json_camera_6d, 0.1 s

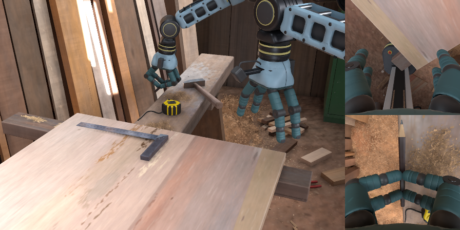R -40 -94 1480, -14 88 45, 93 27 -25, 0, tips 19 -8 108, 19 7 108, -19 8 108, -19 -8 108. L 192 12 857, 0 91 42, -44 -38 81, 112, tips 19 66 131, 19 -66 131, -19 -66 131, -19 66 131. Camera 570, 0 -91 -42
{"right": {"position": [-0.040, -0.094, 1.480], "rotation": [0.342, -0.387, 0.856, 0.930, 0.273, -0.248], "gripper": 0.000, "thumb": [0.019, -0.008, 0.108], "index": [0.019, 0.007, 0.108], "middle": [-0.019, 0.008, 0.108], "ring": [-0.019, -0.008, 0.108]}, "left": {"position": [0.192, 0.012, 0.857], "rotation": [-0.896, 0.186, -0.403, -0.443, -0.375, 0.814], "gripper": 0.112, "thumb": [0.019, 0.066, 0.131], "index": [0.019, -0.066, 0.131], "middle": [-0.019, -0.066, 0.131], "ring": [-0.019, 0.066, 0.131]}}

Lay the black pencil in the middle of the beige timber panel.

{"right": {"position": [-0.043, -0.131, 1.438], "rotation": [0.459, -0.330, 0.825, 0.880, 0.299, -0.370], "gripper": 0.000, "thumb": [0.019, -0.004, 0.106], "index": [0.019, 0.001, 0.104], "middle": [-0.019, 0.001, 0.104], "ring": [-0.019, 0.000, 0.103]}, "left": {"position": [0.192, 0.012, 0.857], "rotation": [-0.896, 0.185, -0.403, -0.443, -0.377, 0.814], "gripper": 0.112, "thumb": [0.019, 0.066, 0.131], "index": [0.019, -0.066, 0.131], "middle": [-0.019, -0.066, 0.131], "ring": [-0.019, 0.066, 0.131]}}
